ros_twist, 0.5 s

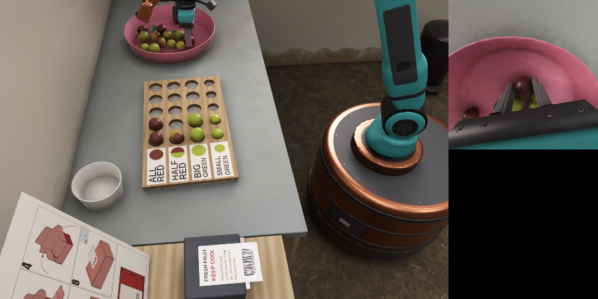R 816 -174 29, 0 0 -100, 0 100 0, 37. Camera 703 902 721, -1 -64 -77, -100 1 0

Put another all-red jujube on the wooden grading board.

twist: {linear: {x: -0.001, y: -0.001, z: 0.020}, angular: {x: 0.00, y: 0.01, z: 0.00}}
gripper: {position: 0.032}
